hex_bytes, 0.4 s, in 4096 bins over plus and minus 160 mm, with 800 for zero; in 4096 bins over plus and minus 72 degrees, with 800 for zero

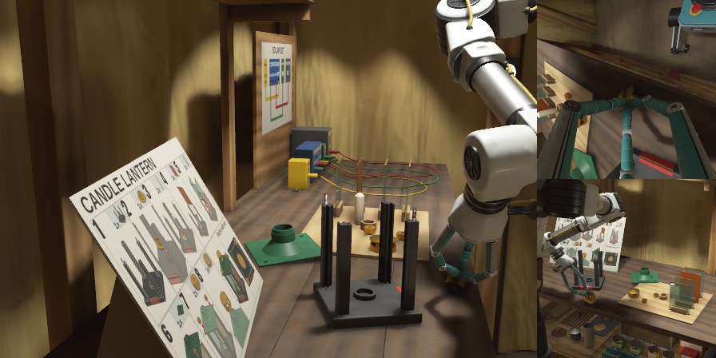R 324 359 889, 9 78 62, -49 57 -66, 0, tips 0 -8 199, 4 3 198, -4 3 199. Camera 402, 0 22 98, 100 0 0

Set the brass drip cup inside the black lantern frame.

77A7757927CD7E8846D61800800800800800800800800800
